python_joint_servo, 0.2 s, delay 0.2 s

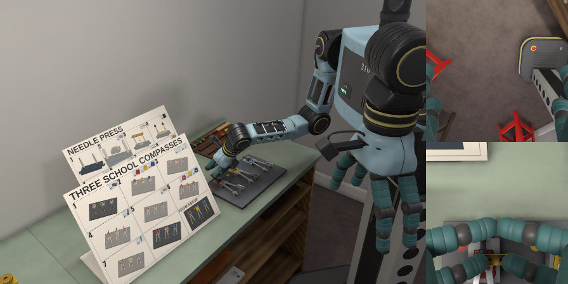R joints 0 8 -14 100 -20 -86 155, 463 -274 53, 31 -39 -86, -78 -63 0, 0, tips 19 -7 109, 19 7 108, -19 12 110, -19 -15 109. L joints 20 120 -6 105 -59 97 -80, 352 449 468, 0 0 -100, 0 -100 0, 112, tips 19 66 131, 19 -66 131, -19 -66 131, -19 66 131. Torso joints 793. Base. Camera 622 794 814, -12 -85 -51, -98 17 -5
right.servo_j([0.001, 0.132, -0.247, 1.745, -0.351, -1.495, 2.714])
right.gripper.move(0.000)
right.move_thumb(0.019, -0.007, 0.109)
right.move_index(0.019, 0.007, 0.108)
right.move_middle(-0.019, 0.012, 0.110)
right.move_ring(-0.019, -0.015, 0.109)
left.servo_j([0.350, 2.092, -0.107, 1.830, -1.022, 1.697, -1.398])
left.gripper.move(0.112)
left.move_thumb(0.019, 0.066, 0.131)
left.move_index(0.019, -0.066, 0.131)
left.move_middle(-0.019, -0.066, 0.131)
left.move_ring(-0.019, 0.066, 0.131)
torso.move(0.793)
base.move(0.000, 0.000, 0.000)

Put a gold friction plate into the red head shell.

right.servo_j([0.009, 0.082, -0.269, 1.694, -0.400, -1.469, 2.743])
right.move_thumb(0.019, -0.007, 0.108)
right.move_index(0.019, 0.007, 0.107)
right.move_middle(-0.019, 0.008, 0.108)
right.move_ring(-0.019, -0.012, 0.108)
left.servo_j([0.351, 2.092, -0.108, 1.831, -1.021, 1.697, -1.398])
